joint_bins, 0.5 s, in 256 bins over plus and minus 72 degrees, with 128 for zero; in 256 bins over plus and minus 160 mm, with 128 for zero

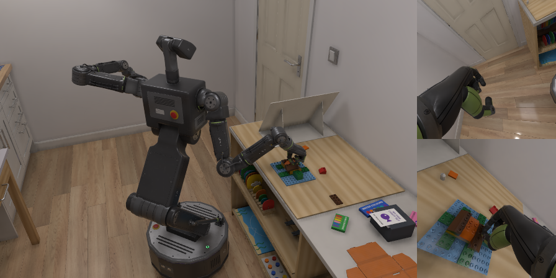R joints -20 15 78 121 37 -91 -10, 140 -597 74, 0 0 -100, 69 -72 1, 0, tips 15 41 119, 18 49 120, 7 44 69, -10 40 61, -21 40 55. L joints 62 124 -67 129 115 -45 -23, 277 426 230, 1 0 -100, -92 39 -1, 18, tips 17 -24 106, 17 -70 108, 7 -44 74, -10 -40 66, -21 -39 59. Torso joints 390. Base. Camera -1303 -935 1118, 74 42 -52, 47 -88 -5

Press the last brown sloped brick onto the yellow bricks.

128 129 129 130 129 126 129 0 129 134 124 129 123 125 128 128 124 128 128 126 127 129 126 128 128 127 128 128 128 127 48 128 128 128 128 128 128 128 128 128 128 128 128 128 128 128 128 128 128 128
